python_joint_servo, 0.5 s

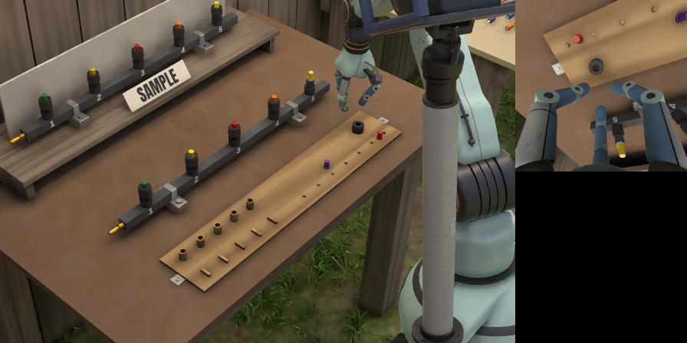R joints 31 32 93 7 48 -77, 441 -279 886, 1 0 -100, 76 65 1, 39, tips 0 -27 146, 24 14 147, -24 13 146. Torso joints 236. Base. Camera -495 1148 2109, 49 -57 -65, -75 -66 2
arm.servo_j([0.548, 0.553, 1.614, 0.124, 0.831, -1.335])
arm.gripper.move(0.039)
arm.move_thumb(0.000, -0.027, 0.146)
arm.move_index(0.024, 0.014, 0.147)
arm.move_middle(-0.024, 0.013, 0.146)
torso.move(0.236)
base.move(0.000, 0.000, 0.000)

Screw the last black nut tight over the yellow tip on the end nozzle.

arm.servo_j([0.573, 0.544, 1.728, 0.138, 0.736, -1.530])
arm.move_index(0.024, 0.013, 0.147)
